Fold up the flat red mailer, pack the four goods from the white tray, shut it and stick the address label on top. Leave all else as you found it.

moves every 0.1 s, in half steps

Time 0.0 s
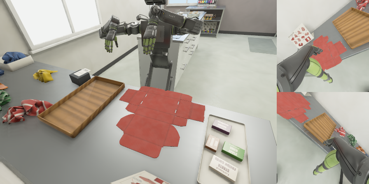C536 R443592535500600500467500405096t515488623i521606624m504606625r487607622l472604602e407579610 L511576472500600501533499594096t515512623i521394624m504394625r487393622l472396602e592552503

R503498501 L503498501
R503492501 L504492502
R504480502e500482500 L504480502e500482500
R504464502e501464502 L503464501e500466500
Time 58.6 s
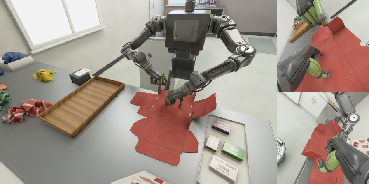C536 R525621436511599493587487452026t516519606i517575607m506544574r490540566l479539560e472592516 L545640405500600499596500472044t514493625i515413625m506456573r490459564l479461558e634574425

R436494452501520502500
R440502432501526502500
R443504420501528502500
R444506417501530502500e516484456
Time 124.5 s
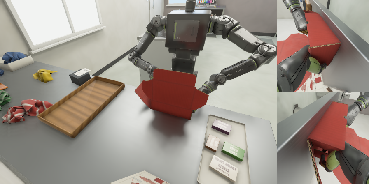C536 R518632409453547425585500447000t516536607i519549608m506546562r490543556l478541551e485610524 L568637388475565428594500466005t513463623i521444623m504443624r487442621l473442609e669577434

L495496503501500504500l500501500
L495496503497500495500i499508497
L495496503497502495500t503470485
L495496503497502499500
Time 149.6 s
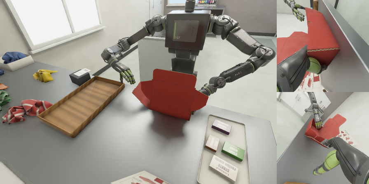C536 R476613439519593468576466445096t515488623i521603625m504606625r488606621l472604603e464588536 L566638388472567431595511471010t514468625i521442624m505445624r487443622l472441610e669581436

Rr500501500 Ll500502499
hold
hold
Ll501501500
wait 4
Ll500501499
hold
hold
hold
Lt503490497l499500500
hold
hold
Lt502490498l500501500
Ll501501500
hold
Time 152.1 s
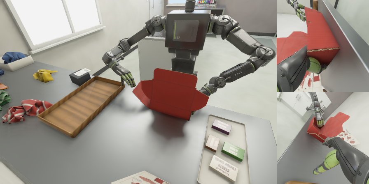C536 R476620439519593469576466445096t515490624i521599626m504604625r488604622l472603603e464589536 L566639387472567431595511471005t514466624i521447622m504445625r488443622l472441609e669581436

R525524490t500503501i500501499m500496500r500497500 Li499510496m500511495r501507497
R538502484l500499501 Lt506463482
R547482480t499503500m500497500r500498500l500501500 Lm501511495
R550472478t499505501i500505498m500499500l500498501 Lr501506498
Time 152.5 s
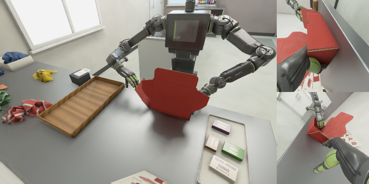C536 R485620435519593468576466445091t515493624i520597627m504601625r488602622l472602604e466591534 L566639388471567432595511471004t514466624i520448622m504445625r488443622l472442609e669581436

R552472477t500511502i500501500m500498501r500498500l500497501
R551474475t500519503i500496501m500495501 L501510502
R551476475t501522502i500493502m500494501r499496500l500499501
R551478475t501526500i500489502m500493500
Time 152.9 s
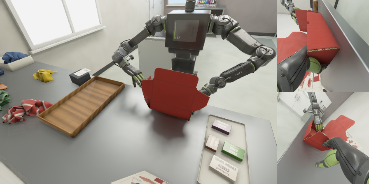C536 R496614429519593469576466445066t515513627i520592628m504595626r488599622l472597606e467591529 L566639387471567431595511471004t514465624i520448622m504445625r488443622l472442609e669581436

R554480476500498500500t501525497i500488501m500493500r500496500
R551486475t501517496i500491500m500494499r500497500l500499501
R553492474500496500500t501515494i500489498m500491499
R553498474500494500500t500502498i500496498m500495499
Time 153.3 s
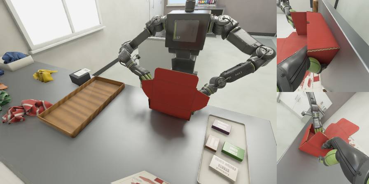C536 R508612424520593469577466447030t517536622i520578628m504585625r487595622l473595607e470592522 L566639387471567431595511471004t514465624i520448622m504445625r488443622l472442609e669581436

R553506474500494500500t499488501i500499498m500496500r500493500l500495502
R546512479499494503500t498469502i501511498m500505500r500495500l500498501
R538518481501492504500t499483502i501500499m500494501r500483500l500494502e515500468
R532524483503490505500t499482500i501514499m500502500r500497500l500498501
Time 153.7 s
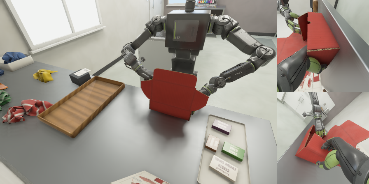C536 R517615419519594471581468451051t515514624i521577625m504584626r487584622l473590609e473593515 L566639388472567431595510471004t514466625i520448622m504446625r488443622l472441609e669581436

R526528485504490509500t500495500i501510500m500498500r500497500l500496501
R521530488503492512500i501512500r500502500
R515528490503492515500t500502500i500502500m500497500r500497500l500499500
R509524492501492519500t500507500i500495500m500499500l499498499 Lm501511493
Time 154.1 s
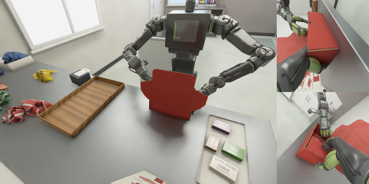C536 R521621416512596474587477456059t515510624i521587625m504582625r487583622l473584611e477593509 L566639388472567431595510471004t514466625i520448622m504446625r488443622l472441609e668581436

R506522494499494523500t501516499i499488500m500497500r500495500l499497499
R504520495494496523500t502526496i499484499m500495499
R502516496490496524500t502531491i499479497m500490498r500494500l500496499
R498516497485498525500t501518495i500487498m500494499l500496499
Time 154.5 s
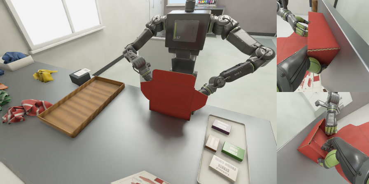C536 R520626415495595469591491459031t516528622i520571624m504575624r487578622l473579609e477592507 L566639387473567431595509472004t514466625i520448622m506446624r488443622l472441609e668582436

R502518496481500522500t500517496i500489499m500493500r500492500l500492500
R504518495477502523500t500511498m500495500r500492500l500493500
R500520493476504521500t500506499i500497500m500497500 Lt507462481m499511494
R495520489474506518500t500502500i500501500m500500501
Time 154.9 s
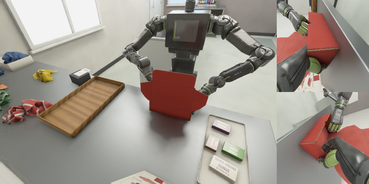C536 R519629413479586454591499457023t516530622i520567624m504570624r487569622l473572609e476595511 L566639387474567431596509472004t514466625i520448622m504446624r488443622l472441609e668582436

R491520487470508516500t500500501m500502501
R489518488467510515500t500501500m500501500r500501500 Lm501510495
R486516490468510517500t500501500i500497500m500499499l500501500
R488516493475506520500t500501499i500497500m500497499
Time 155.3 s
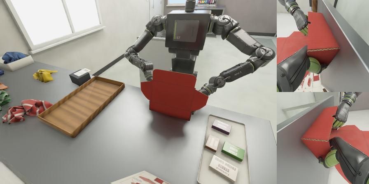C536 R516632410466570437588499452025t516530623i521570625m504571624r487570622l473572609e478601517 L566639388473567431596510472004t514466625i520448622m504446624r488443622l472441609e668582436

R494514494486502522500r500501500
R496510498494500516500
R497506499498500508500
Ri500495499
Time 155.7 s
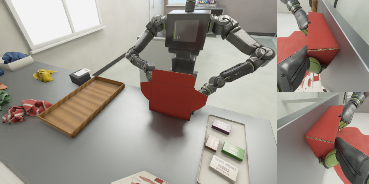C536 R516633409460564434588505452025t515530622i521571625m504569624r487571622l472572609e480603518 L566639388473567431596509472004t514466625i520448622m504446624r488443622l472441609e668582436

Rt500493502i501500500m500500501r500496500l500497500
Ri500501500m500498501r500495500l500495500
Rr500495500
Ri500501500m500497501r500494500l500495500
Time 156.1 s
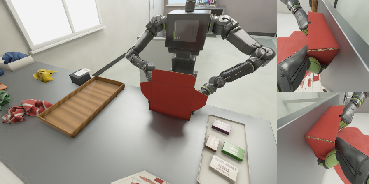C536 R516633409460564434588505452032t515523624i521573625m504568625r487566622l472568609e480603518 L566639388473567431596509472004t514466625i520448622m504446624r488443622l472441609e668582436

Rt501511498i500495499m500499500r500500499l501500500
Rt502525493i500487498m500496499r500501500l500501500
Rt504536486i500480495m500492497r500503500
Rt503527489i500480494m500490496
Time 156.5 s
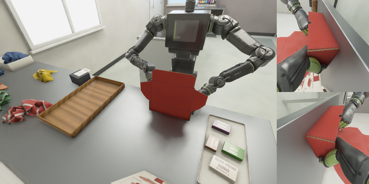C536 R515633409460564434588505452020t516534622i521571625m504568625r487566622l472568609e480603518 L566639388473567431595510472004t513466625i520448622m504446624r488443622l472441609e668582436

Rt503526489i499477493m500487495r500498500l500498500
hold
Ri499481495m500490497
Rt503526489i500484495m501491498r500497500l500497500
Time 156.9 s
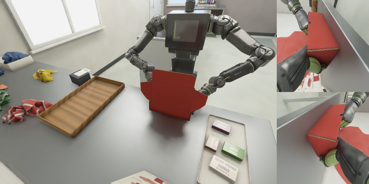C536 R514633409459563434587506451006t515539621i520560623m504560623r487564622l472566609e480603518 L566639388473567431595509472004t514466625i520448622m504446624r488443622l472441609e668581436

Rm501492498r500497500l500496500
Rt503525489m500493498r500496500l500496500 Li500507496m500511494
R508500502499500496500t503526488i500488496m500491497r500496500l500496500
R507500503492500484500 Lr500506498
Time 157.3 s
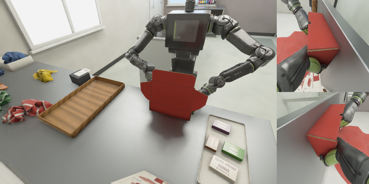C536 R514633409460564434587503451004t515540622i520558623m504559624r487560622l472561609e480604518 L566639388473567431596509472004t513466625i520448622m502446624r488443622l472441609e668582436

R506500501487498477500m501490496r501495498l500498500 Li500507497m502510495
R507498500498498494500t504527487r501494498
R507498500507498510500t505528486l501497499
R507500500499498498500m500491496
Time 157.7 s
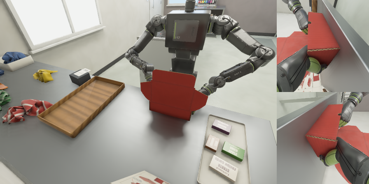C536 R515633409462564433587501451004t515539622i521557623m505558624r488559622l473559609e480604519 L566639387473567431596509472004t513466625i520448622m503446624r487443622l472441609e668581436

R506500501490500485500
R506500501497500495500l500499500 Lm501511494
R506498501506498508500
Ri500491497r500494498 Lr501507497l500503500
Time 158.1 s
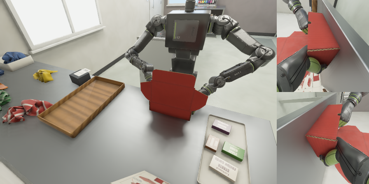C536 R515633409462564433587501451004t515539622i521557623m504558624r488559622l473559609e479604520 L566639388473567431596509472004t513466625i520448622m503446624r487443622l472441609e668581436

Ri500490496
R506500501499500498500
Rt505528486i499490496 Lr500506498l500504499
hold
R506500501498500497500t504525489i499492497m500492496l499500500
R506504501492500491500t504519492i499495498m500494497r501495498
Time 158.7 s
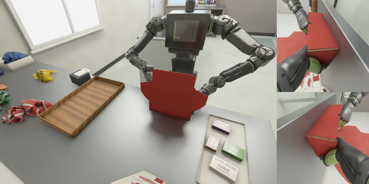C536 R515633409462564433587500451004t515539622i521557623m504558624r487559622l473559609e479604520 L566639388473567431596509472004t513466625i520448622m503446624r487443622l472442610e668581436

R504508502488500486500t503515494i500498499m500495497r501496498
R504514502488500486500t503512496i499500500m500496498
R502524503489500491500t503511497i500502501m500497499r500497498l501499500
R502532503t503510497i500504501m500499499r500498499
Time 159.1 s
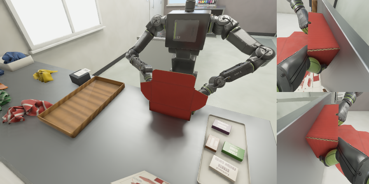C536 R515633409467562429586489450007t514535623i520557623m504557623r488559621l472560609e480606523 L566639388473567431596509472004t513466625i520448622m503446624r487443622l472442610e668581436

R501540504497498502500t503511497i501500500m500501501l500499500
R501546504499496506500r500499500 L503510501r501507497l500504499
R501550504499496506500t503510497i500499500
R499548506497498507500
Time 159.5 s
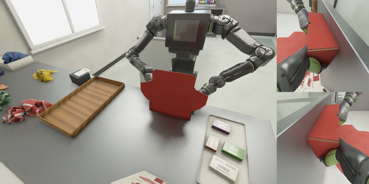C536 R516634409467564430587490451009t512534624i521558624m504558624r487558621l472559609e480605522 L566639388473567431596509472004t513466625i520448622m503446624r487443622l471442610e668581436

R498544504 Li500506497l500505499
R498530504494498506500
R497520502494498506500t505510498
R498516501t505511498i500499500m500499500l500499500
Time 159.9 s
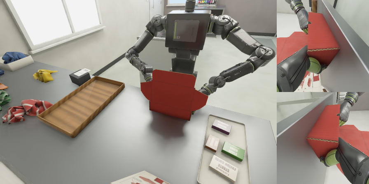C536 R515635409467565432587493451009t511535623i521558624m504558624r487558621l472559609e479604521 L566639388473567431596509472004t513466625i520449622m503446624r487444622l471442610e668581436

Li500506498
Rt504510497
Rl500499500
Lt505472489i500504498m501507496r501505498l500503499
Rt503505498i500502500m500502500r500501500l500502500 Lt501491498i500501499m501502499r500501500l500501500
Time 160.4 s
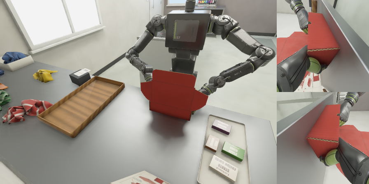C536 R515634409466564431587493451008t512535624i521557624m504558624r487559622l472559610e480605521 L566639388473567431596509472005t513467625i520449622m503446624r487444622l471442610e668581436

Rt503498500i500506501m500506501r500505500l501503500 Lt500501500i500498500m500499500r500499500l500499500
Rt503493501i500508502m500508501r500507500l500506500 Lt500503499i500496500m500496500r500496500l500498500
R499518503497500502500t503493501r500507500l500507500 Lt500505499i500494501m499493500r500492500l499493500
Rt502494501r500504500l500506500 Lt501505499i500490502m500490501r500491499l501491499
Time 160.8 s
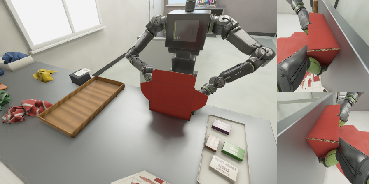C536 R516634409466565431587493451022t515529624i521565626m504565625r487566622l473566610e480605521 L565638388472567431595511471015t513472624i520444623m503441624r487438622l471438610e668582436

Rt500498500i500501500 Lt502504499m501492501
Lt502501500i501493502r501497500l501495499
R497512502t499499500i500502500m500502500r500502500l500503500 L506508498t501501500i501494501m501496500r501497500l500496500
R495496503 L506494498
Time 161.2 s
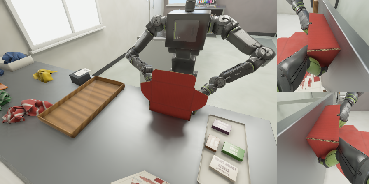C536 R516634409466565432587493451025t515527625i521566626m504567625r487567622l473569610e480604521 L565638388471567431595511471026t515475624i521435625m504434625r488433622l473431609e668582436

R494474502497500502500t500496500i500505500m500504500r500504500l499505500 L506476498497502499500t500503500i500494500m500495500r500496500l500496500
R494452502508498494500 L508452497505504497500t500502500l500497500
R496438505520498487500t500496500i500504500m500504500r500504500l500504500 L506436501513506491500t500503500i500495500m500496500r500496500l500496500e496404466
R498440508524498486500t500497500 L507438503519506489500e489400469
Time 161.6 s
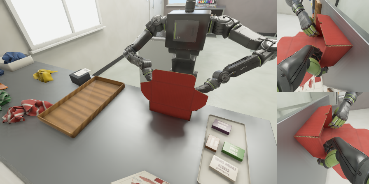C536 R515625410471573438587494451033t515523625i521571626m504571625r487571622l473574610e476598518 L566628387472572437595509469033t515477624i521429625m504429625r488429622l473426609e669570432

R500446507524498486500t500499500m500501500r500501500l500501500 L507446503521504488500t500503500i500497500m500497500r500497500l500497500e488416479
R500444507526498485500t500497500i500502500m500502500r500502500l500502500 L507446503525502488500r500498500e488432486
R501442509529500485500t500499500i500501500m500501500r500501500l500501500 L504444509530500487500t500503500m500498500r500498500l500498500e489450491
R499446520527504486500t500497500i500502500m500502500r500502500l500502500 L508446519529496490500e498464497
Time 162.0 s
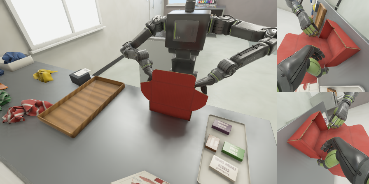C536 R515614412480587455587494451037t515521625i521573626m504573626r487573622l473575610e473589511 L568617388479585452595507470039t514480624i521427625m504426625r488426622l473424609e667554429

R494456533524510486500e496484491 L516456528528492491500e506470501
R486468548522518485500e486488515 L524464535525484495500e514472507
R483476560517524486500m500501500e475484531 L528470541524476496500
R479480565515526487500 L532476544521474495500
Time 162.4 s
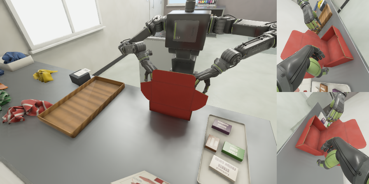C536 R512608424485595471578494438040t515519624i521574626m504574626r487574622l473576610e469585514 L574610396487594467599508485040t514481624i521427625m504426625r488426622l473424609e671547431

R478482568515528487500 L534478542519474497500
R478482568515528487500 L534480542521472498500
R480484567517528486500 L534480542522472497500
R479484565517528486500 L534480542521472495500
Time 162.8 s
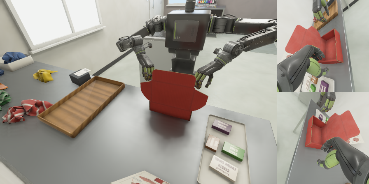C536 R508604439491599486563495422040t515519624i521574626m504574626r487574622l473576610e463582525 L581605406495598481600507507040t514481624i521427625m504426625r488426622l473424609e678544435

R477482566515528487500 L535480544521472495500
R477484569515528487500 L535478544519474497500
R478484568515528487500 L536478543519474497500
R485488549512518492500 L526486531515480497500e521492517
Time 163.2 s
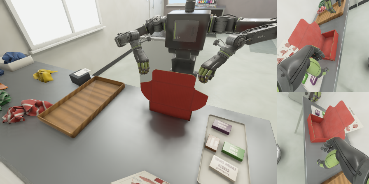C536 R503601454499600499545499411040t515519624i521574626m504574626r487574622l473576610e459578538 L589601416500600495596502528040t514481624i521427625m504426625r488426622l473423609e685543441

R495494521505506497500 L509494513
hold
hold
L500498500
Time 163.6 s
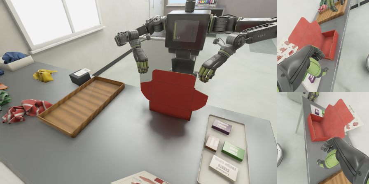C536 R503601455500600500544500410040t515519624i521574626m504574626r487574622l473576610e459577540 L589601416500600496596501529040t514481624i521427625m504426625r488426622l473423609e686542441

hold
hold
R499496506
hold
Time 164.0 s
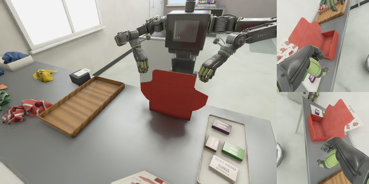C536 R503601455499600500545500410040t515519624i521574626m504574626r487574622l473576610e459576540 L590601416500600496596501529040t514481624i521427625m504426625r488426622l473423609e686542441

hold
hold
B503504497
B509514491
B518527484
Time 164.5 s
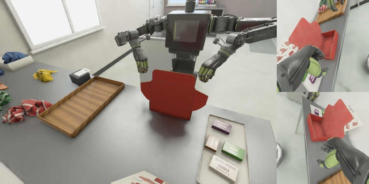C536 R502601455500600499543500410040t515519624i521574626m504574626r487574622l473576610e460576539 L589600415500600496596501528040t514481624i521427625m504426625r488426622l473423609e686542438

B525538478
B530545474
B532548472
B531546473
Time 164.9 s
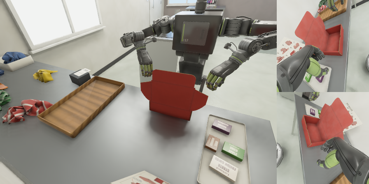C536 R510601441499600500537500407040t515519624i521574626m504574626r487574622l473576610e473577529 L593601394500600496598501521040t514481624i521427625m504426625r488426622l473423609e691543412

B527541475
B521532480
R496498512 B514521487
B506508495
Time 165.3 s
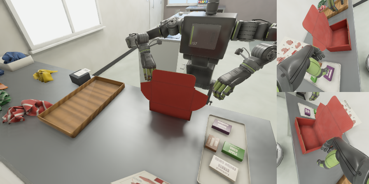C536 R514601431499600500531501405040t515519624i521574626m504574626r487574622l473576610e483576523 L594601379499600497599501514040t514481624i521427625m504426625r488426622l473423609e693542390

hold
L497496509500500500500
hold
hold
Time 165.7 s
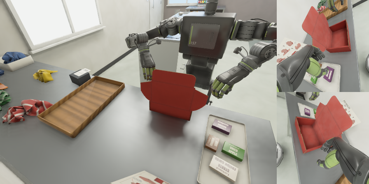C536 R513601433500600500531500405040t515519624i521574626m504574626r487574622l473576610e483576522 L593600381499600496599501514040t514481624i521427625m504426625r488426622l473423609e693542390

hold
hold
hold
hold
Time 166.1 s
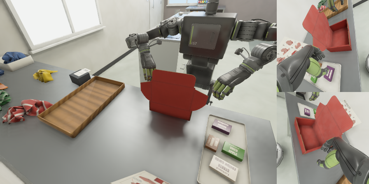C536 R514601431499600500531500405040t515519624i521574626m504574626r487574622l473576610e483576522 L594601379499600497599501514040t514481624i521427625m504426625r488426622l473423609e693542390

Li500499500
Lt501502501i500495502m500498501
Lt500511502i501488502m501491502r500511496l501505500
Lt500522501i502477501m501480502r501527480l503521492
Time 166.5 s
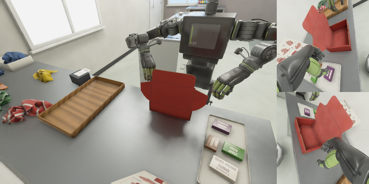C536 R513601431499600500531500405040t515519624i521574626m504574626r487574622l473576610e483576522 L593601380499600496599501514047t515484625i521421627m504424626r488427621l473424609e693542390

Lt500526499i502477499m502473500r502532459l507537472
R501498502 Lt501522497i502480497m502476498r502521454l505532457
Lr502509468l502515462
Lm501494499r501502487l500502477
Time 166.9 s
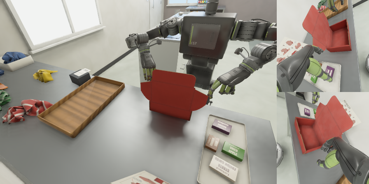C536 R513601431499600500531500405040t515519624i521574626m504574626r487574622l473576610e483576522 L593601380499600497599501514096t515511623i524396625m506395625r490459573l479462569e693542390

Lr500501497
R498498504 L499500496500498500500t499500500i500502501m500501500r500500495l501500496
R477498527 L490508461500488500500t500495502i500504502m500504501
R452498557 L481514421501474502500t500496501m500504500
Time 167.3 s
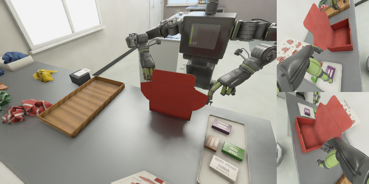C536 R511601433499600500531500405040t515519624i521574626m504574626r487574622l473576610e483575525 L593602376500600497598501518096t515512623i524396625m506395625r490460567l479461560e691543389

R438498569 L474518401503468501500i500503501m500501500
R436498570499500498500 L474520397502468499500t500497501i500503500m500502500e449498474
R436498570 L474520397500466500500t500496501i500501500m500501500e444498475
R437496571 L475518396498466501500t500491502i500502500m500503500r500499498l500499498e447502478
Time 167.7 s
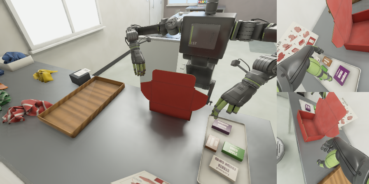C536 R497601448500600499530500405040t515519624i521574626m504574626r487574622l473576610e485562545 L587607353500600499591500542093t515507625i524401626m506398626r490460566l479461560e681543384

R439496570 L477520398501466502500t500496500i500503500m500504500r500499500l500499500e439504478
R444498567 L477520398501466502500m500505500l500500501
R464498544 L477520398500466500500t500500499i500503500m500505500r500500501
R488498515 L479524401500468500500t500498499i500503499m500505499
